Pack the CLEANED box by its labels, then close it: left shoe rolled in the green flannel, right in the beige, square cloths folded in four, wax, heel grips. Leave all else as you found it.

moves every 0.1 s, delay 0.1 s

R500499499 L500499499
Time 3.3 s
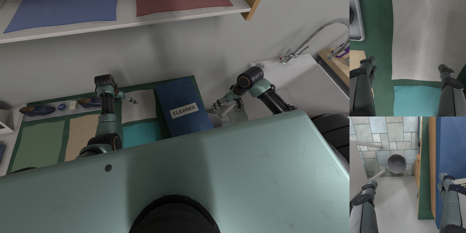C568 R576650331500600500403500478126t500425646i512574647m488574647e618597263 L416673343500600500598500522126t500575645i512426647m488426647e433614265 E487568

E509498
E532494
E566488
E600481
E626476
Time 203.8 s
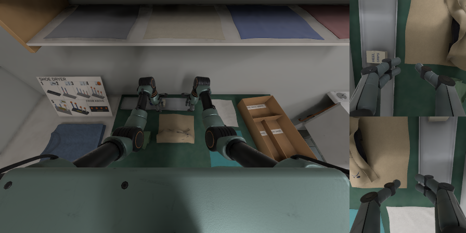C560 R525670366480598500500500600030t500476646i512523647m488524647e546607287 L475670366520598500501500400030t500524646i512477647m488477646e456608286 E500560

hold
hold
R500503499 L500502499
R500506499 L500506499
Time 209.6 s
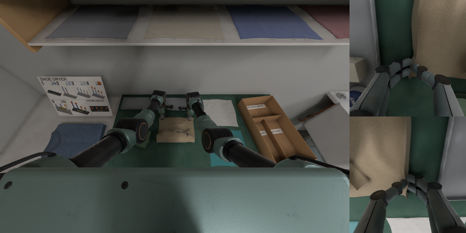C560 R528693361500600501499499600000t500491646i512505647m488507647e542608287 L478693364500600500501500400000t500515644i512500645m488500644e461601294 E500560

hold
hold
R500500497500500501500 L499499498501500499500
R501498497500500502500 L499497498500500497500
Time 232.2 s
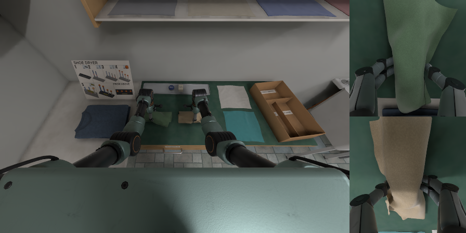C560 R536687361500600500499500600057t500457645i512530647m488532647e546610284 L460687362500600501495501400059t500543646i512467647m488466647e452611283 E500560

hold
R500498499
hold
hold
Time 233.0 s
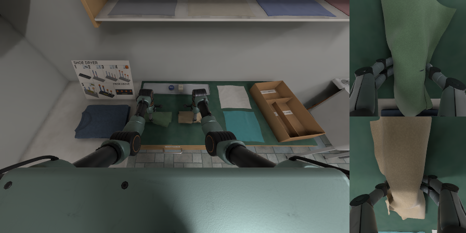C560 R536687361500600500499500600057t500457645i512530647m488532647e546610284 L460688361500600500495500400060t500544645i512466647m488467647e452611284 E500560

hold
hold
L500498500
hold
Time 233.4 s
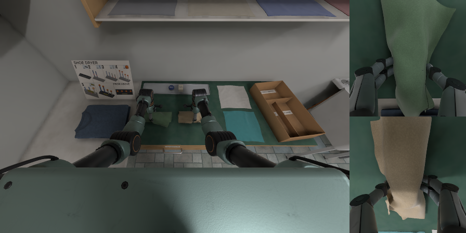C560 R536687361500600500499500600057t500457645i512530647m488532647e546610284 L460687361500600499495499400061t500545645i512466647m488467647e452611284 E500560

hold
hold
hold
hold
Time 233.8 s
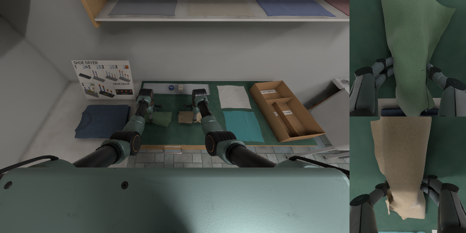C560 R536687361500600500499500600057t500457645i512530647m488532647e546610284 L460687361500600499495499400061t500545645i512465647m488468647e452611284 E500560

hold
hold
hold
hold
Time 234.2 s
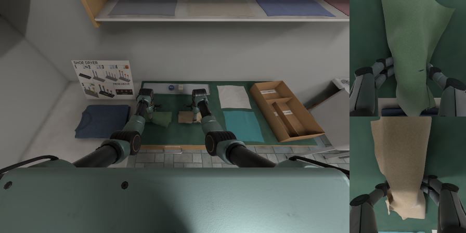C560 R536687361500600500499500600057t500457645i512530647m488532647e546610284 L460687362500600499495499400061t500545645i512466647m488468647e452611284 E500560

hold
hold
hold
hold
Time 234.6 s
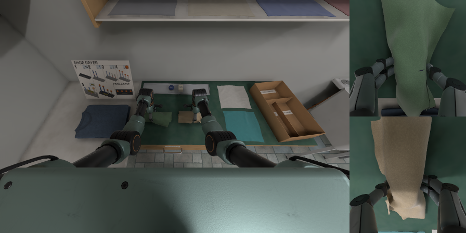C560 R536687361500600500499500600057t500457645i512530647m488532647e546610284 L460687362500600499495499400061t500545645i512466647m488468647e452611284 E500560

hold
hold
R500497499 L500498500
R500495499 L500497500
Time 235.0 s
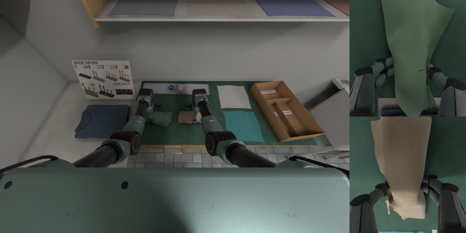C560 R536687361500600500499500600057t500457645i512530647m488532647e546610284 L460687362500600499495499400061t500545645i512466647m488468647e452611284 E500560

R500492499 L500494500
R500490499 L500491499
R500488498 L500488498
R500487498 L500486497
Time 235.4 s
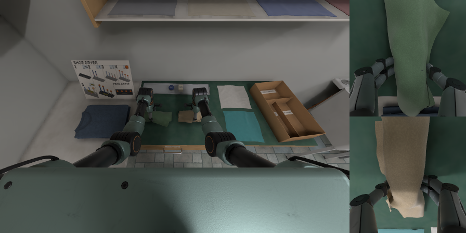C560 R536685361500600500499500600057t500457645i512530647m488532647e546611283 L460685362500600500495500400061t500545645i512465647m488468647e453611283 E500560

R500486498 L500486498
R500486498 L500487499
R500488499 L500488499
R500489499 L500489499
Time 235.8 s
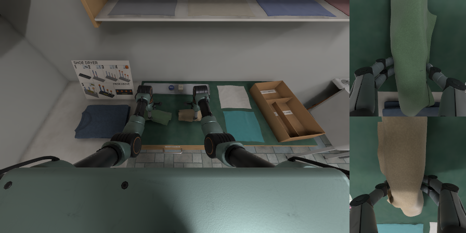C560 R536680361500600500499500600057t500457645i512530647m488532647e545611282 L459680362500600500495500400061t500545645i512465647m488468647e453612282 E500560

R500491499 L500490499
R500494498 L500493498
R500496499
hold
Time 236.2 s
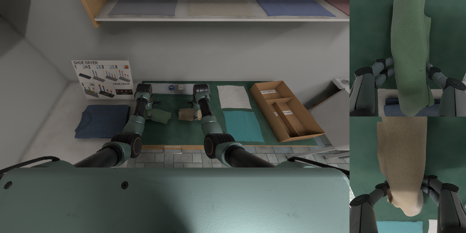C560 R536677361500600500499500600057t500457645i512530647m488532647e545612282 L459677361500600500495500400061t500544645i512465647m488468647e453612282 E500560

L501498499
hold
hold
hold
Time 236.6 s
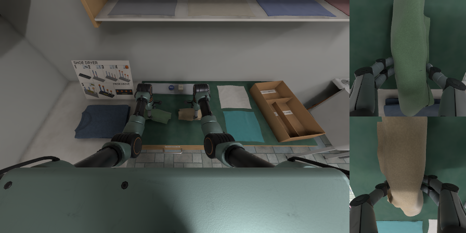C560 R536677361500600500499500600057t500457645i512530647m488532647e545611282 L460677361500600500495500400061t500544645i512465647m488468647e453612282 E500560

hold
hold
hold
hold
hold
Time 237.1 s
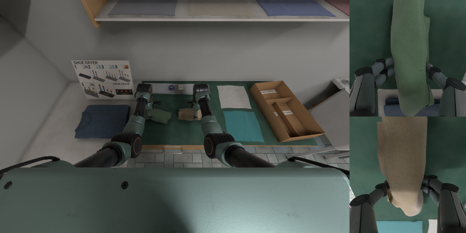C560 R536677361500600500499500600057t500457645i512530647m488532647e545611282 L460677361500600500495500400061t500545645i512465647m488468647e454612282 E500560

hold
hold
hold
hold
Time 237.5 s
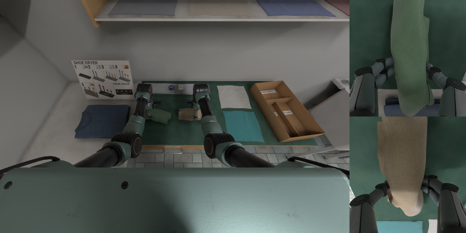C560 R536677361500600500499500600057t500457645i512530647m488532647e545611282 L460677361500600500495500400061t500545645i512465647m488468647e453612282 E500560

hold
hold
hold
hold
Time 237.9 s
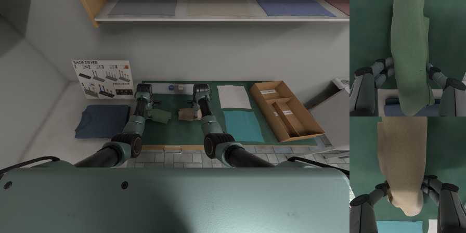C560 R536677361500600500499500600057t500457645i512530647m488532647e545611282 L460677361500600500495500400061t500544645i512465647m488468647e453612282 E500560

hold
hold
hold
hold
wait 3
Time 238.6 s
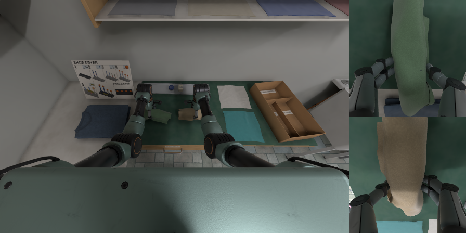C560 R536677361500600500499500600057t500457645i512530647m488532647e545611282 L460677361500600500495500400061t500544645i512465647m488468647e453612282 E500560

hold
hold
hold
hold
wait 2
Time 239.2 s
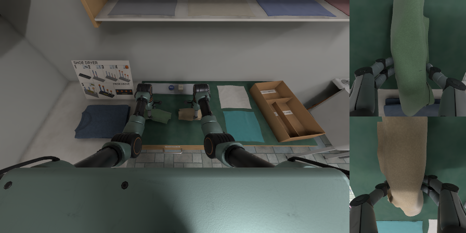C560 R536677361500600500499500600057t500457645i512530647m488532647e545611282 L460677361500600500495500400061t500544645i512465647m488468647e453612282 E500560

hold
hold
hold
hold
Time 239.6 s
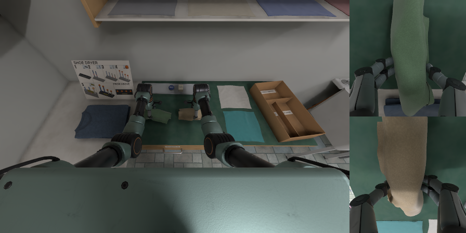C560 R536677361500600500499500600057t500457645i512530647m488532647e545611282 L460677361500600500495500400061t500544645i512465647m488468647e453612282 E500560

hold
hold
hold
hold
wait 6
